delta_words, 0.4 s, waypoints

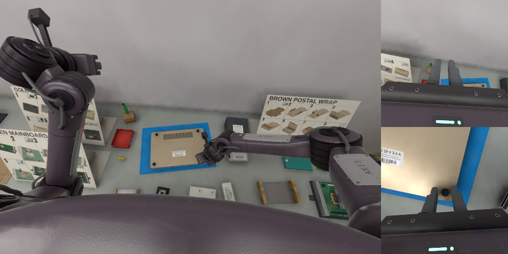R 71 781 295, -11 96 25, 92 0 39, 26. L -288 310 404, -1 62 78, 100 0 1, 14. Base. Camera 826, 0 85 52, 100 0 0

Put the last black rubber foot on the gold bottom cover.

R right 2 up 24 near 6 tipaway 0 L away 1 tipnear 1 B500500500
